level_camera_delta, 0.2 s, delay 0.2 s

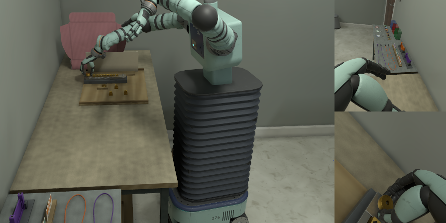R -425 802 1987, 1 100 0, -100 1 -10, 18, tips 11 24 104, 17 56 106, 3 54 105. L -151 402 1441, -78 63 -4, -24 -24 94, 81, tips 13 10 103, 18 -89 104, 3 -89 105. Base. Camera 860, 1 46 89, 100 -2 0

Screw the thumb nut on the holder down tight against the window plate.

R498500499500579501485t504509498i500495499m500499500 L500500499500500500500 B500500500
